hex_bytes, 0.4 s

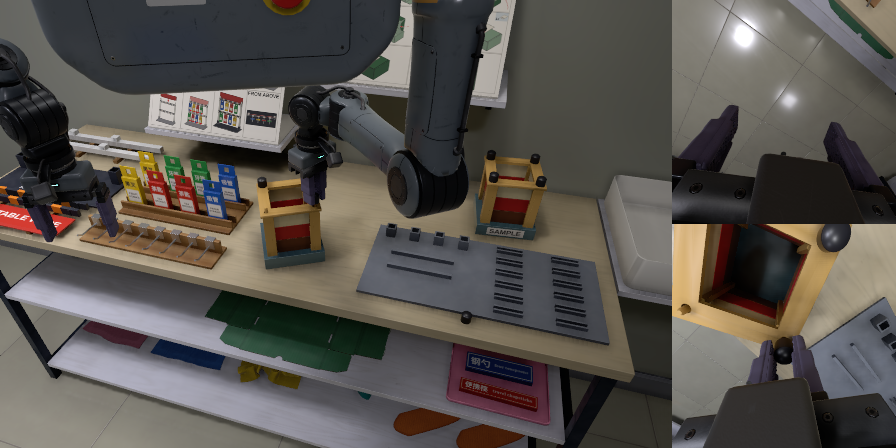R -53 589 868, 0 100 0, 73 0 68, 20. L -446 505 645, 0 100 0, 99 0 12, 94. Base. Camera 1555, -1 61 79, 100 1 0

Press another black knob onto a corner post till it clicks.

8067F582E800800800FFF800800800800800800000800800800
